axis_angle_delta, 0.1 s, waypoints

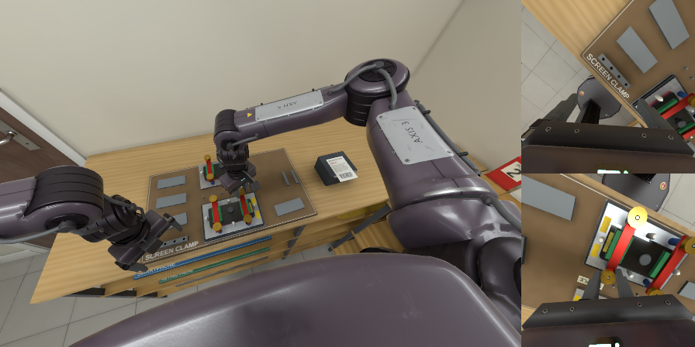R 449 -39 80, 0 0 -100, -47 88 0, 27. L 316 211 118, 0 0 -100, 68 -74 0, 110. Base. Camera 126 -19 625, 57 -16 -81, -27 -96 0

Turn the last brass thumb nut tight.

right position: 0.0 0.0 -0.1; rotation: 0.25 -0.91 -0.32 0.1; gripper: 3.4
left position: 0.0 0.0 0.0; rotation: 0.20 0.12 0.97 0.9
base: 0.0 0.1 0.0
